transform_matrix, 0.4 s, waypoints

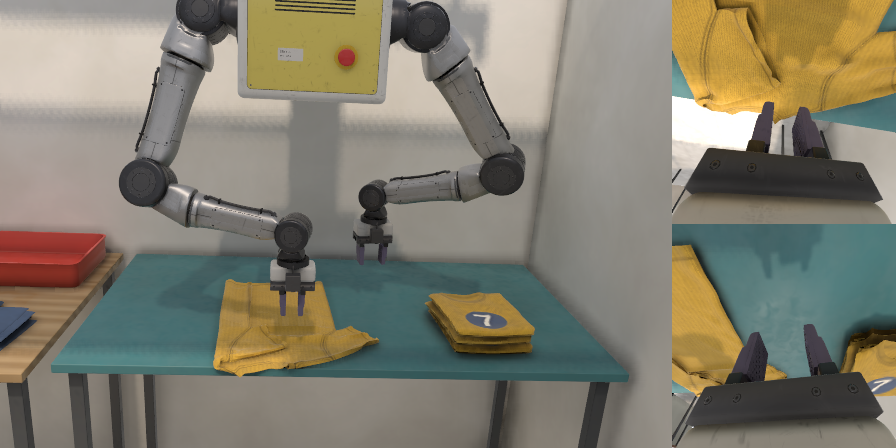R 178 -175 119, 0 0 -100, 15 -99 0, 47. L -114 27 104, -1 0 -100, 4 -100 0, 26. Base. Camera -1336 9 668, 96 -5 -29, -4 -100 5
right matrix: 0.988 0.152 -0.002 0.178 0.152 -0.988 -0.001 -0.175 -0.002 0.000 -1.000 0.119; gripper: 0.047
left matrix: 0.999 0.038 -0.009 -0.114 0.038 -0.999 -0.002 0.027 -0.009 0.002 -1.000 0.104; gripper: 0.026
base: 0.000 0.000 0.000

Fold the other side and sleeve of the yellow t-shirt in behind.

right matrix: 0.963 0.268 -0.001 0.129 0.268 -0.963 0.002 -0.206 0.000 -0.002 -1.000 0.119
left matrix: 0.999 0.054 -0.003 -0.056 0.054 -0.999 -0.004 0.045 -0.004 0.003 -1.000 0.112; gripper: 0.047
